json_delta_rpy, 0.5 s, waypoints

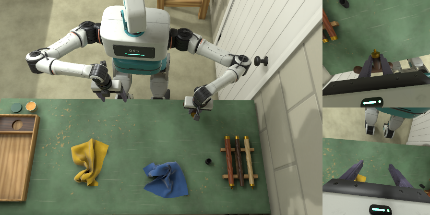R 366 -82 201, 0 11 -99, 0 99 11, 98. L 381 323 144, -9 0 -100, -2 -100 0, 29. Base. Camera 878 144 1413, -37 1 -93, -7 100 3

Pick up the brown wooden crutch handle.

{"right": {"position": {"x": 22.5, "y": 47.4, "z": -6.8}, "rotation": {"roll": 20.4, "pitch": 0.7, "yaw": 1.0}, "grip": 0.48}, "left": {"position": {"x": 14.9, "y": -27.0, "z": 11.3}, "rotation": {"roll": 0.0, "pitch": 0.0, "yaw": 21.4}, "grip": 0.14}}
